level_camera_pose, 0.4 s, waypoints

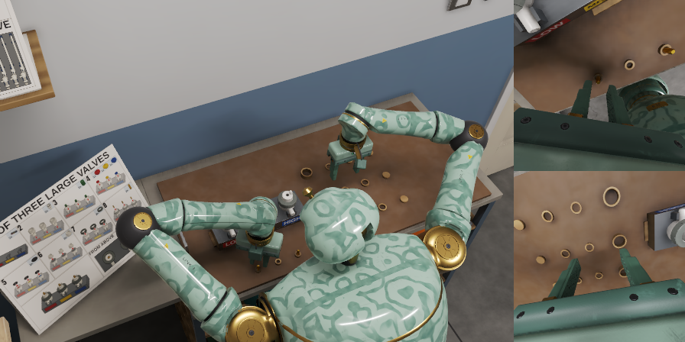R 254 1203 978, -1 100 0, -93 -1 -37, 62. L 13 1281 737, 0 100 0, 97 0 -25, 25. Base. Camera 1348, 0 78 63, 100 -1 0
R564801494499600500407499463062 L503820434500600500597500475025 B500500500

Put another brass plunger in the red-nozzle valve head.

L503826434
